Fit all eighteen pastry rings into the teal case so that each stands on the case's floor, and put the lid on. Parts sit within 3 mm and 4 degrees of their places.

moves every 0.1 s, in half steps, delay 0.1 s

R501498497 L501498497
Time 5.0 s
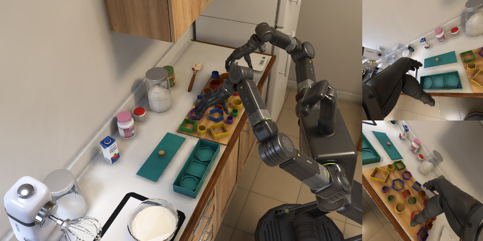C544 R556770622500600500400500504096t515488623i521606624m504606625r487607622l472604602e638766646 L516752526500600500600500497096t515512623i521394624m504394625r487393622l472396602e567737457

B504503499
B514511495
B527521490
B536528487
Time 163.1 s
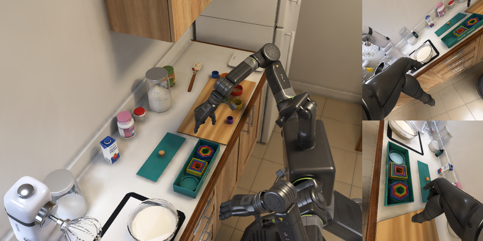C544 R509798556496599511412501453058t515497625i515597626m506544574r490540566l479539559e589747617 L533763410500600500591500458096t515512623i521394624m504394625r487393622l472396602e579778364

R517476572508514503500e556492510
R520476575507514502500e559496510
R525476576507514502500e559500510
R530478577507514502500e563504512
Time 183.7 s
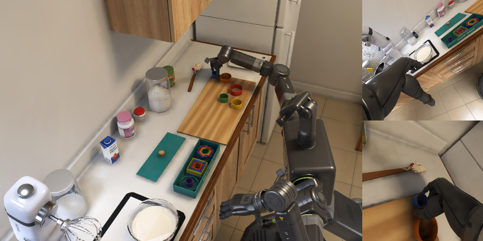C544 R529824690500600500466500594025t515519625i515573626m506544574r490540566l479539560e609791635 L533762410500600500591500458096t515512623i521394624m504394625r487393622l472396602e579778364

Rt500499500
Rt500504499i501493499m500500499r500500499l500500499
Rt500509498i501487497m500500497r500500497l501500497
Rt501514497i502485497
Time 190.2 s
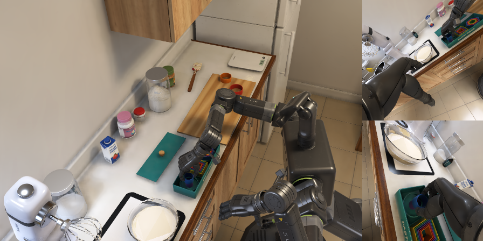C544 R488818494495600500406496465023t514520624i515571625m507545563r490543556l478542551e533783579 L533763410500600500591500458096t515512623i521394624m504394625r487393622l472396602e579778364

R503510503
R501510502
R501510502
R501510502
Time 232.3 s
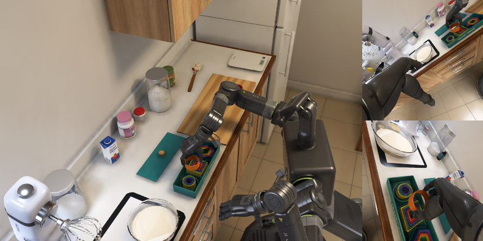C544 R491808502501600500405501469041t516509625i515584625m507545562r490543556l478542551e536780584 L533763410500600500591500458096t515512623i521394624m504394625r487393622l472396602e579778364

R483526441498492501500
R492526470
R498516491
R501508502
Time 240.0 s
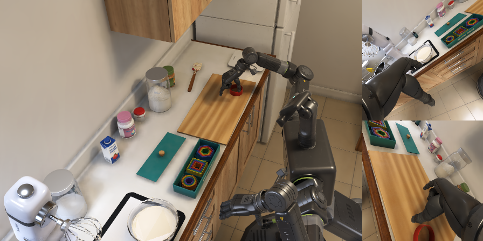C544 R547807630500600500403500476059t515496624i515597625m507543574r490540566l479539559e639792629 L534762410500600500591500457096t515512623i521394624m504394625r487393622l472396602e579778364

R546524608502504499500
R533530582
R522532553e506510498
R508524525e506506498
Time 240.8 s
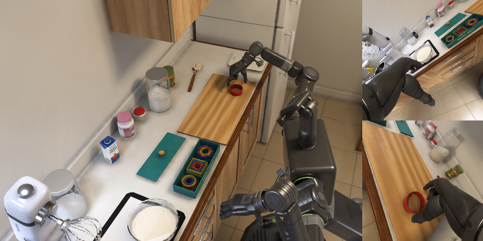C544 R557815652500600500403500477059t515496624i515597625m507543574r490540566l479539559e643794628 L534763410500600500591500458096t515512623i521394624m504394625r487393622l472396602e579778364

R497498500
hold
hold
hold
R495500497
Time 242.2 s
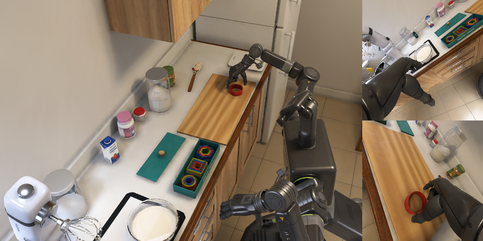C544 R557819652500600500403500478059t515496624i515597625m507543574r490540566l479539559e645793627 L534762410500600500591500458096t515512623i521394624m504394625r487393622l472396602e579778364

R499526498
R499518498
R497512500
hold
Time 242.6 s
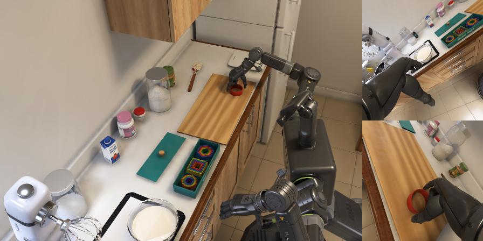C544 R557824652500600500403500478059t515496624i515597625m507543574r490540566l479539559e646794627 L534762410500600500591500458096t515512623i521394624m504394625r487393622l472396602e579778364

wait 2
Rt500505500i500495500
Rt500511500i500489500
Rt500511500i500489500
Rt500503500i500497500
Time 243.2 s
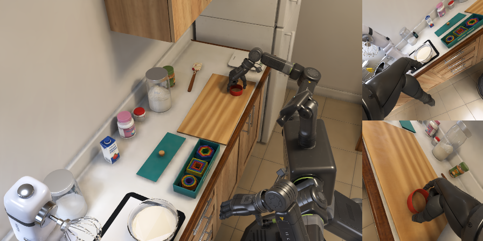C544 R557824652500600500403500478048t515503624i515589625m507543574r490540566l479539559e646794627 L534762410500600500591500458096t515512623i521394624m504394625r487393622l472396602e579778364

Rt500507501i500493501m500500498r500500498l500500498
Rt501513500i501487500m500500497r500500497
R499494498t501514500i501486500m500500497l501500497
R499488498t501514500i501486500m500500497r500500497
R499472498t500515500m500500497r500500497l501501498
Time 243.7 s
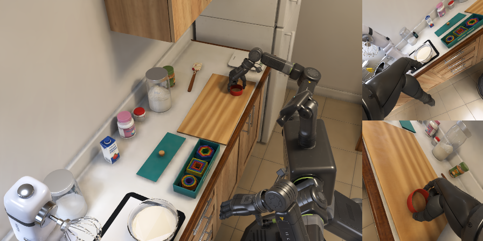C544 R557823652500600500403500478046t515504625i515588626m507543571r490540563l479539556e646794627 L534762410500600500591500458096t515512623i521394624m504394625r487393622l472396602e579778364

R499450498m500500497l501501498
R494436490m500500497r500500497l500500498
R488432476m500500497l500500498
R475444450e477500510
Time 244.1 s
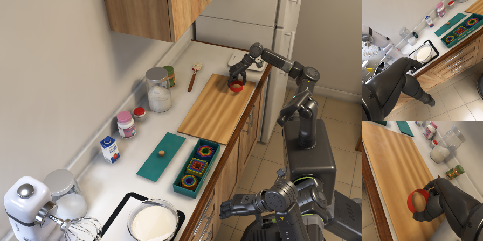C544 R556813651499600500403499478046t515505625i515588626m507543567r490540560l479540554e643792628 L534762410500600500591500458096t515512623i521394624m504394625r487393622l472396602e579778364

R462466419m500500497r500501498l500501498e478500508
R453484396502498499500e478500508
R447494380500496500500
R446498375m500501499r499501498l500501499
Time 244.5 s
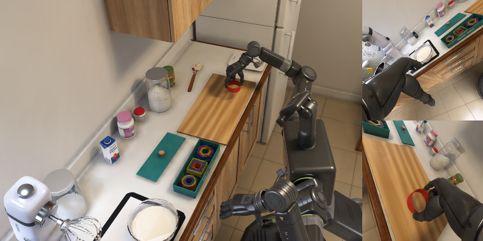C544 R547807630500600501403500476046t515505625i515588626m507543564r490541558l479541552e638792630 L534762410500600500591500457096t515512623i521394624m504394625r487393622l472396602e579778364

R446500375499496498500
R443500375
R443500375498496501500t502514500m500501499r500502499
R446500375
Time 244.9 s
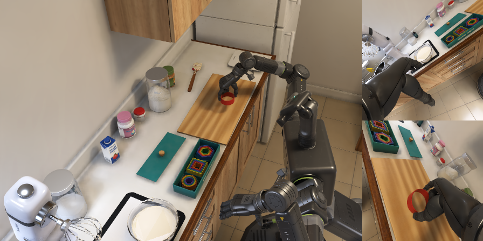C544 R536807605500600501403501474047t515505625i515588626m507545563r490542556l478542551e626791633 L534763410500600500591500458096t515512623i521394624m504394625r487393622l472396602e579778364

R446498375498498501500
R446498375500496500500
R446500375e364492492
R444500377e367486483
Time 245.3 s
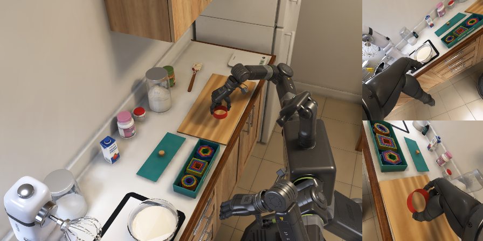C544 R526807582500600501404500472047t516504625i515588626m507545562r490543556l478542551e601790634 L534762410500600500591500458096t515512623i521394624m504394625r487393622l472396602e579778364

R446498375498498501500
R447498377498496501500
R446500375
R446500375500496500500
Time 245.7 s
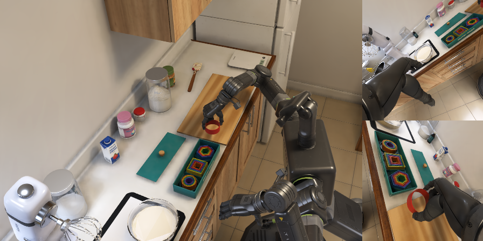C544 R515807556500600500405500470047t516504625i515588626m507545562r490543556l478542551e572787625 L533763410500600500591500458096t515512623i521394624m504394625r487393622l472396602e579778364

R447498377
R449498376498496501500e395478411
R449498376
R450498380498498501500t500515500
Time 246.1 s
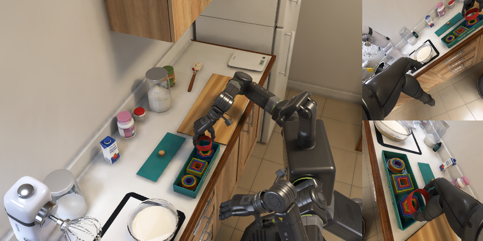C544 R504807530501600500405501468047t516504625i515588626m507545562r490543556l478542551e550783607 L533763410500600500591500458096t515512623i521394624m504394625r487393622l472396602e579778364

R448498378498498501500
R449504383498496501500
R453512390e451492400
R461520412500498503500
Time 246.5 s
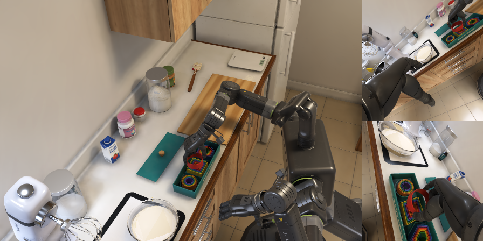C544 R493808505501600500406501466047t515505625i515589626m507545562r490543556l478542551e536781584 L533763410500600500591500458096t515512623i521394624m504394625r487393622l472396602e579778364

R475524443500498503500
R488526471
R496516493
R501508502
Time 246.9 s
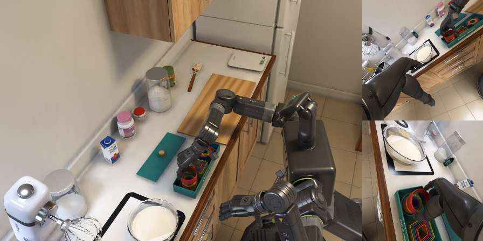C544 R488814493501600500406501465047t515505625i515589626m507545562r490543556l478542551e533783577 L533763410500600500591500458096t515512623i521394624m504394625r487393622l472396602e579778364

hold
hold
hold
hold
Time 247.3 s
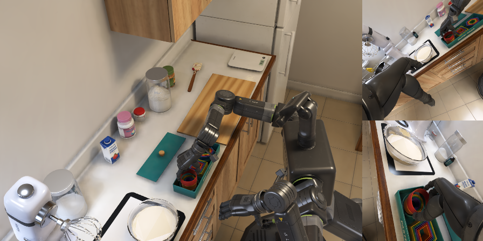C544 R488814494500600500406500465047t515505625i515589626m507545562r490543556l478542551e533783577 L533763410500600500591500457096t515512623i521394624m504394625r487393622l472396602e579778364

hold
R504496505
R505496506
hold
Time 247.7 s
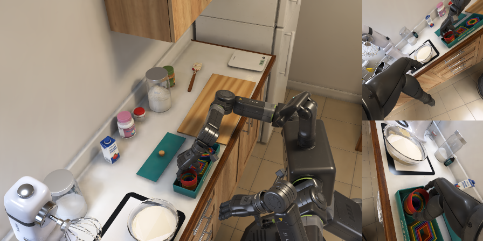C544 R488814494500600500406500465047t515505625i515589626m507545562r490543556l478542551e533783577 L533763410500600500591500458096t515512623i521394624m504394625r487393622l472396602e579778364

hold
hold
R501500502
R503504500
R503508500
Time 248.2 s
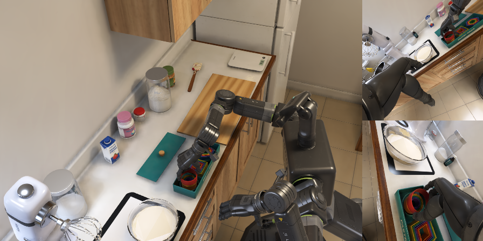C544 R488814494500600500406500465047t515505625i515589626m507545562r490543556l478542551e533783578 L533763410500600500591500458096t515512623i521394624m504394625r487393622l472396602e579778364

R504508502
R503510503
R503510503
R501510502
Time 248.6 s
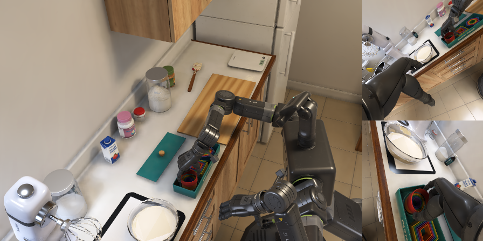C544 R488817494500600500406500465047t515505625i515589626m507545562r490543556l478542551e533785578 L533763410500600500591500458096t515512623i521394624m504394625r487393622l472396602e579778364

R501510502
R501510502
R504508502
R504508502
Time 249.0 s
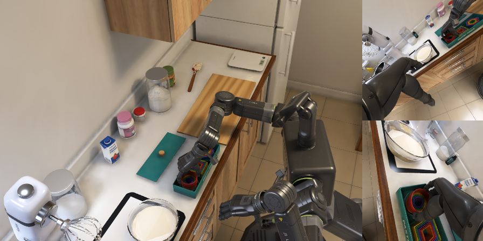C544 R488819494500600500406500465047t515505625i515589626m507545562r490543556l478542551e533786578 L533763410500600500591500457096t515512623i521394624m504394625r487393622l472396602e579778364

R501510502
R501510502
R501510502
R503510503
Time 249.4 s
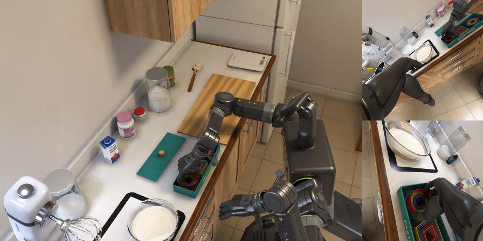C544 R488822494500600500406500465047t515505625i515589626m507545562r490543556l478542551e533787578 L533763410500600500591500458096t515512623i521394624m504394625r487393622l472396602e579778364

R503510503
R501510502
R501510502
R501506502
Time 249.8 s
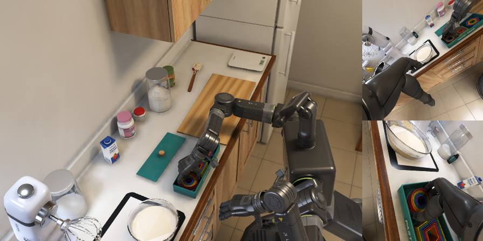C544 R488824494500600500406500465047t515505625i515589626m507545562r490543556l478542551e533789578 L533763410500600500591500458096t515512623i521394624m504394625r487393622l472396602e579778364

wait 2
Rt500510500i500490500
Rt500503500i500497500
Rt500499500i500501500
Rt500499500i500501500
Rt500498500i500502500
Rt500498500i500502500
Rt500495500i500505500m500499502r500499502l500499501
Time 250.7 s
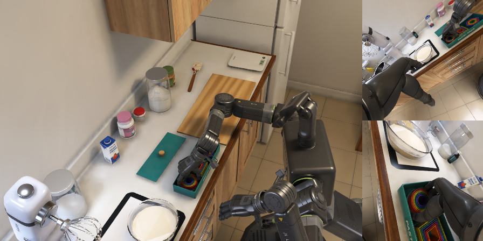C544 R488825494500600500406500465051t515502625i515591626m507545562r490543556l478542551e533789579 L533763410500600500591500458096t515512623i521394624m504394625r487393622l472396602e579778364

Ri500505500m500499507r500498504
Rm500499508r500497505l501498505
Rm500499507r500499506l501499504
Rt500499500m500500505
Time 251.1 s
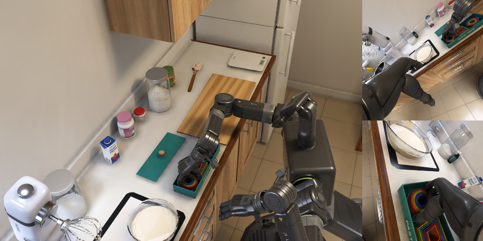C544 R488825494500600500406500465057t515498625i515596625m507544569r490541560l478540554e533789579 L533763410500600500591500458096t515512623i521394624m504394625r487393622l472396602e579778364

R504492502r500501503l500500502
R504480502m500500502r500500502
R501458502r500500502l500500502
R501440502l500500502e502462496
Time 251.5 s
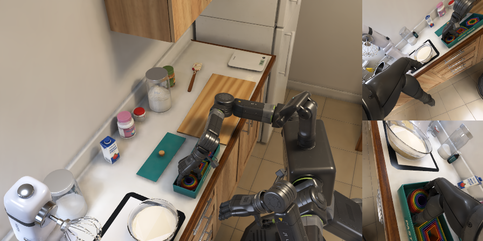C544 R488821494500600500406500465058t515497625i515596626m507543574r490541565l478540557e533787578 L533763410500600500591500458096t515512623i521394624m504394625r487393622l472396602e579778364

R501436502r500499501
R503446500r500499501
R501468502
R503486503l501499501
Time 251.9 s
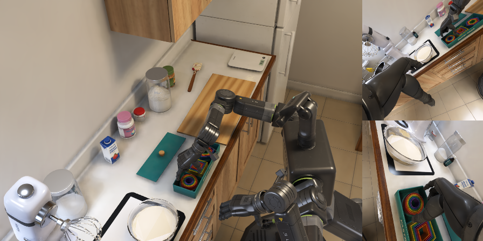C544 R488811494500600500406500465058t515497625i515596626m507543574r490540566l478540559e533781577 L533763410500600500591500458096t515512623i521394624m504394625r487393622l472396602e579778364

R503494503
hold
hold
hold
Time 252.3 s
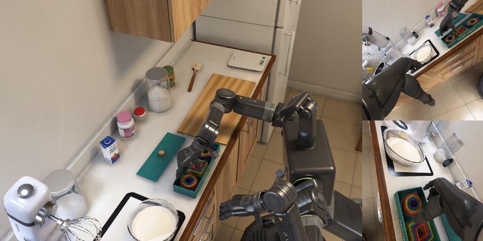C544 R488810494500600500406500465058t515497625i515596626m507543574r490540566l479539560e533781577 L533763410500600500591500457096t515512623i521394624m504394625r487393622l472396602e579778364

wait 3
Ri501501500m499500501
Rt500498500i503503500m499501512
Rt500495499i505506499m498514535
Rt500493499i506507499m499537547
Rt500493499i506506499m501557538
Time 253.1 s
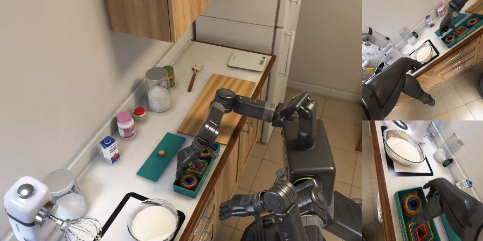C544 R488810494500600500406500465072t515492624i520602625m505556609r490540566l479539560e533781577 L533763410500600500591500458096t515512623i521394624m504394625r487393622l472396602e579778364

Rm502543517
Rm501526502
Rm500512499
hold
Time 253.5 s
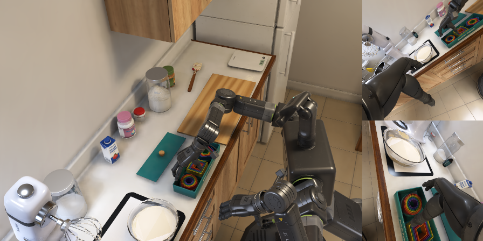C544 R488810494500600500406500465096t515488623i524606624m506602625r490540566l479539560e533781577 L533763410500600500591500458096t515512623i521394624m504394625r487393622l472396602e579778364

hold
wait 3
R497492508500502500500t500508501i500494501m500497500
R490486519500504500500t500513501i500489501m500492500
R473482542498508501500t500515501i500486501m500488500
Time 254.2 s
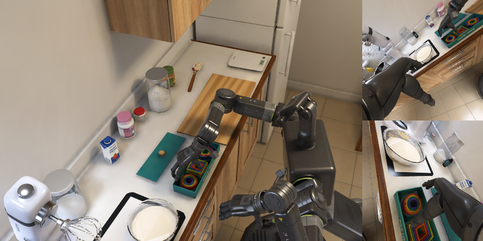C544 R487809495500600500406501466096t515492624i524602625m506604625r490540566l479539560e533780578 L533763410500600500591500458096t515512623i521394624m504394625r487393622l472396602e579778364

R455484567498514501500t500513500i500488500m500488500
R436488592500518500500t500513500i500489500m500488500
R428496604500520500500t500513500i500489500m500488500
R424504608500520500500t500508500i500490500m500488500e514504535
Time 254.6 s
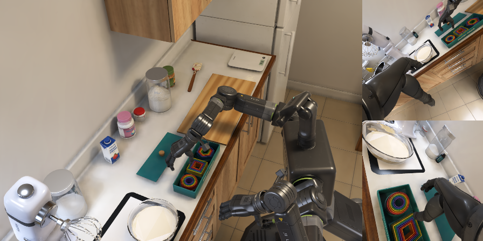C544 R475807512500600500403500477059t515512624i524584626m506587625r490540566l479539560e536781585 L533763410500600500591500457096t515512623i521394624m504394625r487393622l472396602e579778364

R425510606500522500500t500505500i500496500m500495500
R431520601501520502500i500497500m500495500
R438530590501518502500m500499500
R452538570501514502500t501506499i500495499m500496499r500501498l500501498
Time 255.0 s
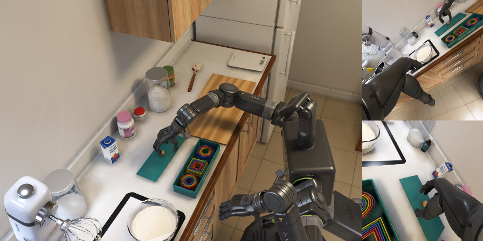C544 R460811533501600500400501491047t515516624i524578626m506579626r490540566l479539560e538784590 L533763410500600500591500457096t515512623i521394624m504394625r487393622l472396602e579778364

R471534543498510501500t500501500i500499500m500499500r500501500l500501500
R490524519t500499500m500498500
R498510507r500500501l500500501
R503502503501500502500
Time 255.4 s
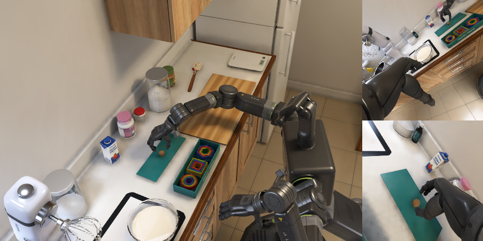C544 R456817538501600499400500496044t515518624i524577626m506578625r490541566l479540559e538787591 L533763410500600500591500457096t515512623i521394624m504394625r487393622l472396602e579778364

hold
hold
hold
R503504503
R502512506
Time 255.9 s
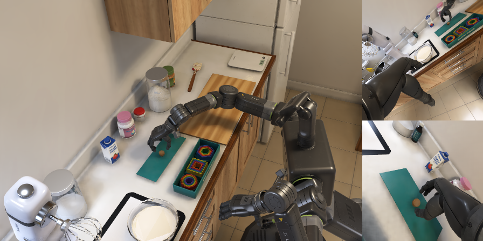C544 R456817538500600500400500496045t515517624i524577626m506577625r490541566l479539560e538787591 L533763410500600500591500458096t515512623i521394624m504394625r487393622l472396602e579778364

R504520507
R505524506
R503526503
R501524502e501506502
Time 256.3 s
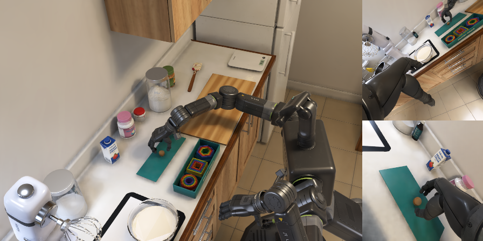C544 R456823539500600500400500496045t515517624i524577626m506577625r490541566l479539560e539790592 L533763410500600500591500458096t515512623i521394624m504394625r487393622l472396602e579778364

R501518502
R504508502
R504504502
hold
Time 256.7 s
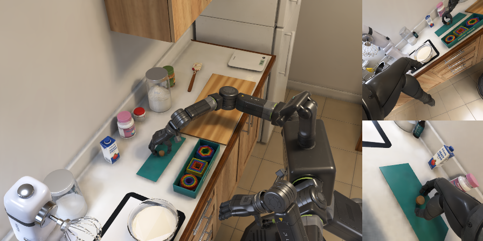C544 R456826539500600500400500496045t515517624i524577626m506577625r490541566l479539560e539791593 L533763410500600500591500458096t515512623i521394624m504394625r487393622l472396602e579778364

hold
Rt500506500i500494500m500494500
Rt500511500i500488500m500489500
Rt500512500i500487500m500488500
Rt500511500i500494500m501490500
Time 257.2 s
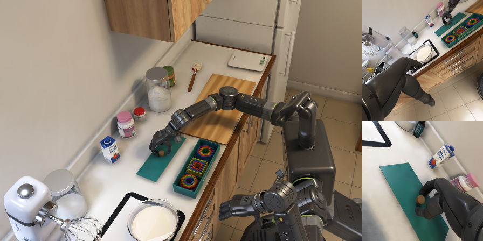C544 R456826539500600500400500496030t515524624i524569626m506569625r490541566l479539560e539791593 L533763410500600500591500458096t515512623i521394624m504394625r487393622l472396602e579778364

Rt500503500
Rt500503499i500496499m500498499
Rt501513496i499490497m499494497r500500497l500500498
Rt502519494i498488497m499492496
R501494502r500500497l501500497
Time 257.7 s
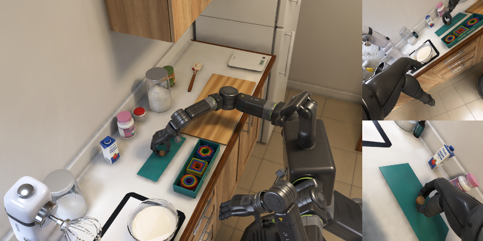C544 R456826539500600500400500496020t515528624i524564625m506564625r490541565l478540559e539791593 L533763410500600500591500458096t515512623i521394624m504394625r487393622l472396602e579778364

R501488502t502520494i498488497m500491497r500500497
R501472502m500490496r500500497l501501498
R503448503t502520493r500500497l500500498
R506424500t502521493i498488496r500500497l500500498
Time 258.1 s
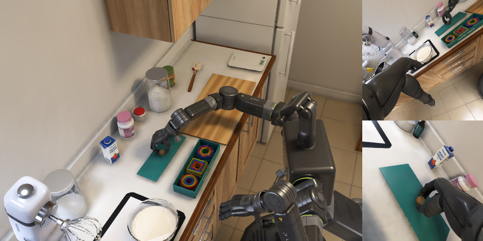C544 R456822539500600500400500496019t515529624i524563626m506563625r490541561l479540556e539788592 L533763410500600500591500458096t515512623i521394624m504394625r487393622l472396602e579778364

R511408498l500500498
R530408495500498500500t502523492i498487495m500490495r500501497l500501498
R556420492t502522493i498487496m500490496l500501498e516456515
R582442488500498500500
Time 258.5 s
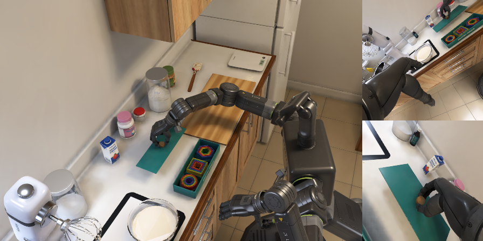C544 R462804538500600500400500495019t515529624i524563626m506563625r490541558l479541553e540780593 L533763410500600500591500457096t515512623i521394624m504394625r487393622l472396602e580778363

R602466484t503521493i498488496r499501499l500501498
R612486480500498500500
R614496479500496500500t502519494i498489497m499491497r499501499
R612504480t502519494m499492497r500501499e523496530
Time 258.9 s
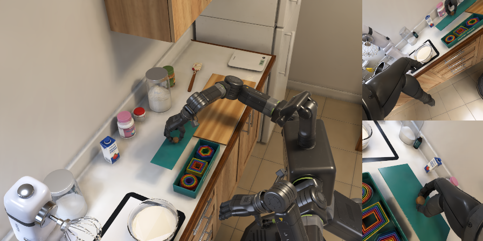C544 R480799534499600500400499494019t515529624i524563626m506563625r490542557l478542551e545778600 L533763410500600500591500457096t515512623i521394624m504394625r487393622l472396602e580778363

R605514481500498497500e522496529
R588522485500498497500t502518495
R560528490t502517495i499490496m500493497
R533526495499498498500t502516495
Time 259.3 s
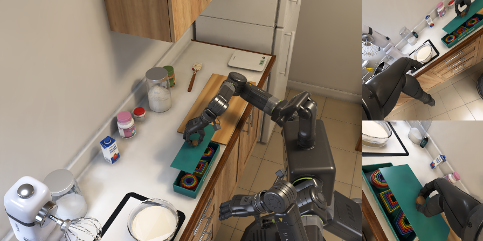C544 R500803531499600501400499492019t515529624i524563626m505563625r490543556l478542551e549778605 L533763410500600500591500458096t515512623i521394624m504394625r487393622l472396602e579778364

R513518500
R504508502t502517495
Rt502519494i498490497m500492497
Rt502520494i497489497
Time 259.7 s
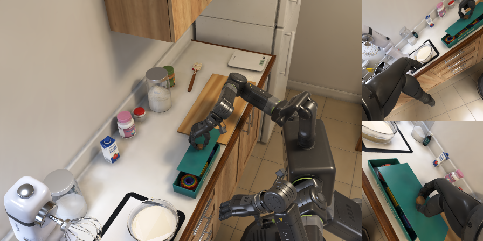C544 R502806530500600500400500491019t515529624i525563625m506563625r490543556l478542551e549780606 L533763410500600500591500458096t515512623i521394624m504394625r487393622l472396602e579778364

hold
hold
Rt502519494
hold
